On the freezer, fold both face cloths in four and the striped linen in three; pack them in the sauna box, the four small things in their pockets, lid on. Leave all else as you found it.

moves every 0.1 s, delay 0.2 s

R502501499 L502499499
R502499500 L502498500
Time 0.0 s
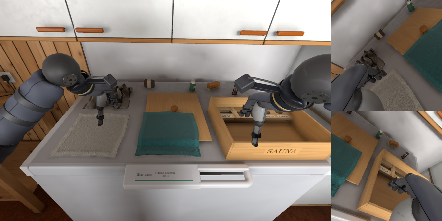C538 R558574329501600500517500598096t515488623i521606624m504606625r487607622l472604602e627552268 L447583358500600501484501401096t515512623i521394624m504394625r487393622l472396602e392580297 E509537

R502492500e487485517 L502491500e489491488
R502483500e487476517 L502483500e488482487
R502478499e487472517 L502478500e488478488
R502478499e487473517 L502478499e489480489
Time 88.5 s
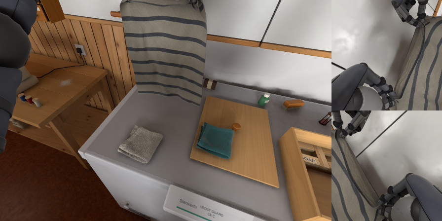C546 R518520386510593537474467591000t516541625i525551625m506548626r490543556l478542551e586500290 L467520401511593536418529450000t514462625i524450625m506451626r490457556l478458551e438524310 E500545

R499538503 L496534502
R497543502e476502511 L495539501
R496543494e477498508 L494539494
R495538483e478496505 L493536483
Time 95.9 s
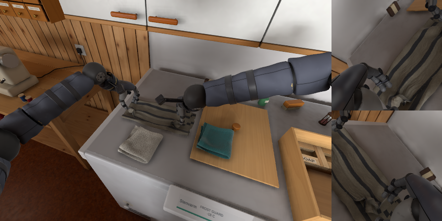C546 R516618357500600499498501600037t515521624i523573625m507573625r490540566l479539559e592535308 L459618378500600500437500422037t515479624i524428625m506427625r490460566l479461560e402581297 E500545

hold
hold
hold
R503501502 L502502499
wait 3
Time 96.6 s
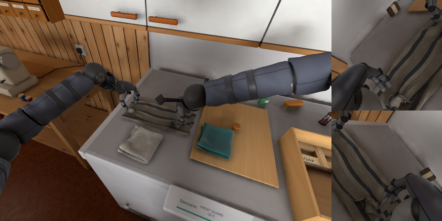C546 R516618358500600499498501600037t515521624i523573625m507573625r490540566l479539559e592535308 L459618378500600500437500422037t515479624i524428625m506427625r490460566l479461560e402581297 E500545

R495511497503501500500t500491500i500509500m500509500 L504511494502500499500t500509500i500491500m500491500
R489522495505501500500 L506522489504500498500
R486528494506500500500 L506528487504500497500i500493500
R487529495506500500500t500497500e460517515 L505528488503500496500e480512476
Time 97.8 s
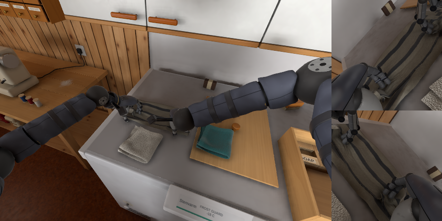C546 R509632356500600508499492600054t516513624i523582625m507582625r490540566l479539559e583545313 L462632373505600507437508423055t515488624i524419625m507418625r490460566l479461560e398589291 E500545

Li500505500
Rt500505500i500495500m500495500 Li500505500m500505500
Rt500504500i500495500m500495500 Lt501495500i500505500m500505500
Rt500504500i500495500m500495500 Li500505500m500505500
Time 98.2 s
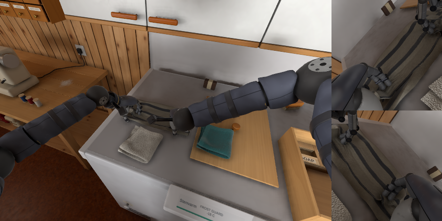C546 R509632356500600508499492600048t515515624i523578625m506578625r490540566l479539559e584545313 L462632373505600507437508423049t514487624i524423625m506422625r490460566l479461560e399589291 E500545

Rt500504500i500495500m500495500 Lt501500500i500505500m500505500
Rt500505500i500495500m500495500 Li500505500m500505500
Ri500495500m500495500 Li500505500m500505500
Rt500505500i500495500m500495500 Li500505500m500505500
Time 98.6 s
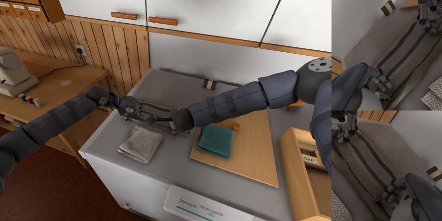C546 R509632356500600508499492600040t515517624i523572625m506572625r490540566l479539559e584545313 L462632373505600507437508423041t515485624i524429625m506428625r490460566l479461560e399589291 E500545

Rt500505500i500495500m500495500 Li500505500m500505500
Rt500505500i500495500m500495500 Li500505500m500505500
Rt500506500i500495500m500495500 Li500505500m500505500
Rt500506500i500495500m500495500 Li500505500m500505500
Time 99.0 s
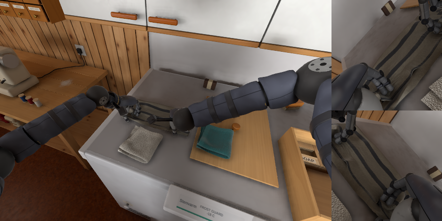C546 R509632356500600508499492600030t515520625i523566625m506565625r490540566l479539559e584545313 L462632373505600507437508423035t515485624i524436625m506435625r490460566l479461560e399589291 E500545

Rt500506500i500494500m500495500 Li500505500m500505500
Rt500507500i500494500m500495500 Li500505500m500505500
Rt500507500i500494500m500495500 Li500505500m500505500
Rt500507500i500493500m500495500 Li500506500m500505500
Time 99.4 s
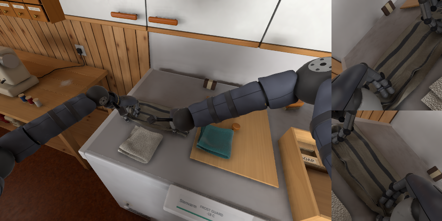C546 R509632356500600508499492600017t515526625i523559626m506558625r490540566l479539559e584545313 L462632373505600507437508423028t515485624i524443626m506442625r490460566l479461560e399589291 E500545

Rt500507499i500493499m500495500 Li500506500m500505500
Rt500507499i500492498m500495500 Li499506499m500506500
Rt499507499m500495499 Li499505499m500506500
Rm500495500 Lt501490500m499503499
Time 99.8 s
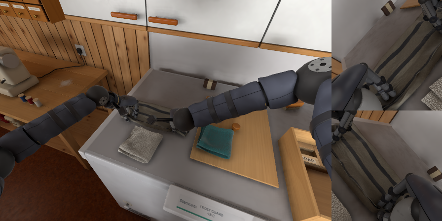C546 R509632356500600508499492600005t516532625i524552626m506553625r490540566l479539559e584545313 L462632373505600507437508423023t515485624i524448626m507447626r490460566l479461560e399589291 E500545

Rt500508498i498496499m499497499 Lt502472495i497510496m499509494r500500498l500499498
Rt502526490i495487495m498488493r500500498l500501498 Lt504456486i494517491m498516488r500500497l501500497
Rt505541479i492480490m497481487r500500497l501500497 Lt505457480i493519489m497519487r500500497l501499497
Rt506547473i492477488m497478485r500500497l501500497 Lt504461481i493517490m497518489r500500497l501499497
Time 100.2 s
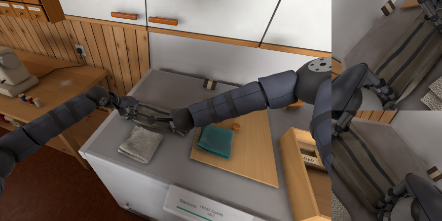C546 R509632356500600508499492600001t516533625i524550626m506549626r490540566l479539559e584545313 L462633372505600507437508423000t516471623i523456623m506455623r490460565l478461558e399589291 E500545

Rr500500497l501501498 Lr500500497
Rr500500497l501500498 Lt505461480i493518489r500500497l500500498
Ri491477487r500500497l500500498 Lt505460480r500500497l500500498
R503495503m497477485r500500497l500500498 L502495502l500500498
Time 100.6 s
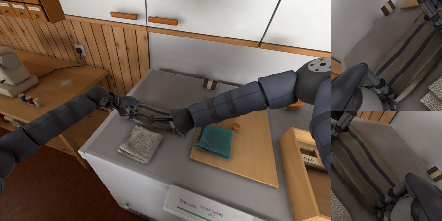C546 R509632356500600508499492600000t516535625i524549625m506549626r490540562l479540556e583545313 L462633372505600507437509423000t516469623i523455624m506457623r490460561l479460555e399589290 E500545

R504484505t506546473l500500498 L503484504t505460480r500499497l500499498
R504475506t506546473r500501498l500501498 L504474505l500499498
R504470507l500501498e483478500 L505470505
R504472506r500501498e482478500 L506472505r499499499l500499499
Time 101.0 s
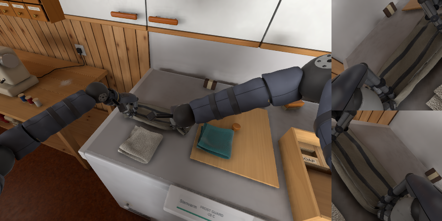C546 R510628356500600508499492600000t516535625i525549625m506549626r490540559l479540553e585543312 L462628373505600507437508423000t517468623i523454624m506456624r490459558l479459552e399587291 E500545

R503477505r499501499l500501499 L505478504
R502487504r499501499 L504487503r500498499
Rr499501499
R502501502r500502499
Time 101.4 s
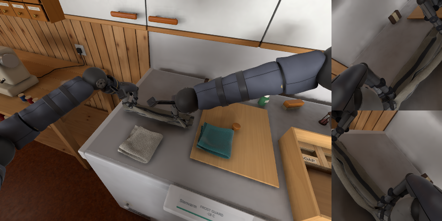C546 R510616359500600508499492600000t516535625i525549625m506549626r490541557l478541551e587535310 L463616376505600507437509423000t517468623i523454624m506456624r490458556l478458551e400583295 E500545

R502501501
hold
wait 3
R503490504 L502490503
R504477507 L503477505
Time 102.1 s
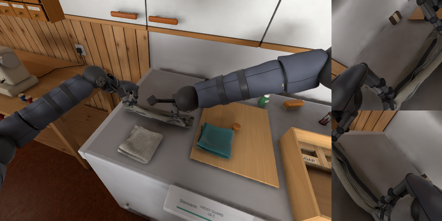C546 R510615359500600508499492600000t516535625i525549625m506549626r490543556l478541551e587534310 L464615376505600507437508423000t517468623i523454624m506456624r490457556l478458551e400582295 E500545

R506465509e484477498 L506464507
R509458509500499500500e485474496 L509458507
R515456509500495500500e494476493 L515457501499496500500
R521460507499491499500 L522460492499491500500
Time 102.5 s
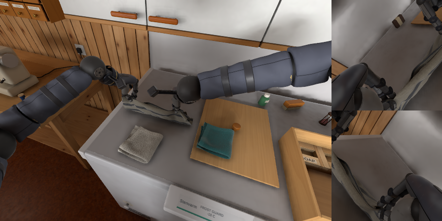C546 R511606361500600508499492600000t516535625i525549625m506549626r490543556l478541551e589529307 L464606378505600507437508423000t517468623i523454624m506456624r490457556l478458551e402578298 E500545

R528467503498487499500 L529467481498487501500
R533475500498484500500 L533475473498484501500
R535481498498483500500 L536481469498483501500
R535484498498482499500 L536484468497482501500
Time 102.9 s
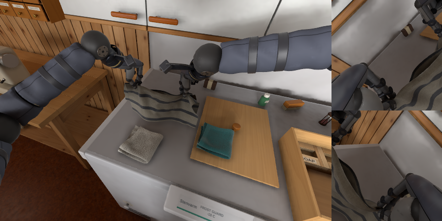C546 R519588364500600507486493599000t516535625i525549625m506548626r490543556l478541551e600523300 L472588374504600506447507415000t517468623i523454624m506456624r490457556l478458551e407570304 E500545

R534486498497482499500e509497491 L535486468497482501500e505488504
R534485498497482499500 L534486469497482501500m497518487
R534485497498482498500 L534485469497482501500
R533486497498482499500 L534485470497483501500e513483506
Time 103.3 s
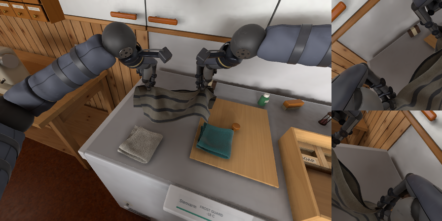C546 R533580363499600503461496592000t516535625i525549625m506548626r490543556l478541551e614525290 L487580360502600504471504404000t517468623i523454624m506456624r490457556l478458551e416564309 E500545

R527489498498486499500 L528488476498487501500e502478502
R519493499498490499500e489492509 L519492484498491500500e492479498
R508497500e488491510 L509497492498495500500e483490495
R501500501500498500500
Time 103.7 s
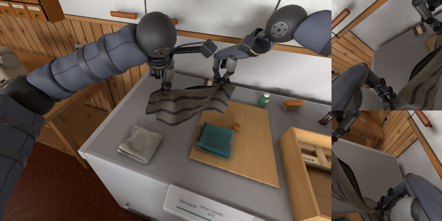C546 R546573361500600501440499580000t516535625i525549625m506548626r490543556l478541551e622530283 L500573347500600501496501400000t517468623i523454624m506457623r490457556l478458551e430554315 E500545

Lm497516488
hold
hold
hold
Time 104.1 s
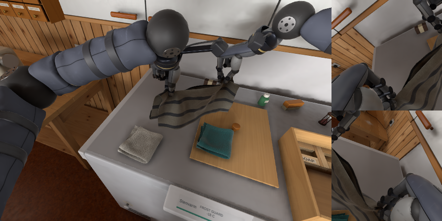C546 R548572361500600500436500577000t516535625i525549625m506548626r490543556l478541551e624531283 L502572344500600500500500400000t518468623i523454624m506458623r490457556l478458551e433550315 E500545

R503501500 L503501502
R503501501 L503500503
R502501501 L503500502
hold
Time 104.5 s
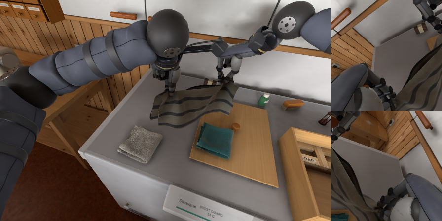C546 R548572361500600500436500577000t516535625i525549625m506548626r490543556l478541551e623531283 L502572344500600500500500400000t518468623i523454624m506458623r490457556l478458551e433551315 E500545

hold
hold
B497500501
B489500505
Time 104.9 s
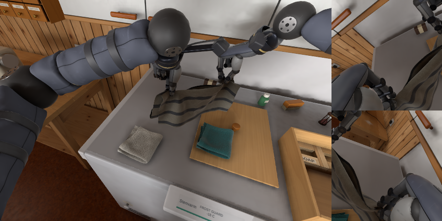C546 R548572361500600500436500577000t516535625i525549625m506548626r490543556l478541551e624531282 L503572344500600500500500400000t518468623i523454624m506458623r490457556l478458551e433550315 E500545

B476500511
B463499516
L499498495 B452499520
B444499523
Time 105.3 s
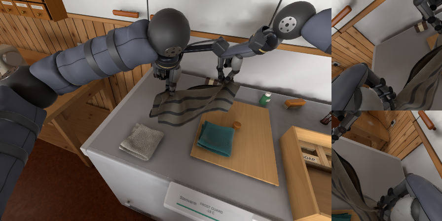C546 R548573360500600500436500577000t516535625i525549625m506548626r490543556l478541551e622531280 L502573344500600499500499400000t518468623i523454624m506458623r490457556l478458551e432550311 E500545

L504499497501500500500 B439499525
R506502500500500500500 B439499527
B441498528
R496494488 B446499525
